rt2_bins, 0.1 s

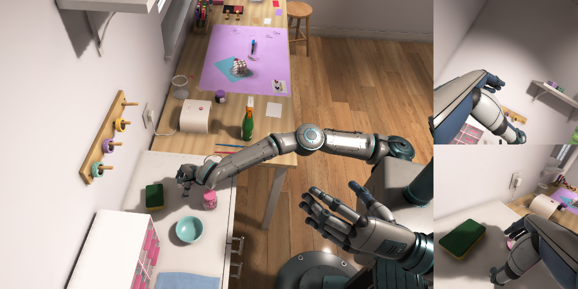R 740 35 64, 30 25 -92, 57 -82 -4, 74, tips 15 3 122, 21 91 122, 4 91 123, -12 93 120, -28 94 102. L 317 238 570, 71 -70 -14, -69 -62 -38, 93, tips 15 10 122, 21 -103 119, 4 -105 123, -13 -106 119, -28 -102 98. Camera 423 567 1027, 21 -61 -77, -95 -32 0

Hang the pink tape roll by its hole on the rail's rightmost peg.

0 128 126 128 120 133 140 64 128 128 128 128 128 128 128 128 128 128 128 128 128 128 128 128 128 128 128 128 128 0 128 128 128 128 128 128 128 128 128 128 128 128 128 128 128
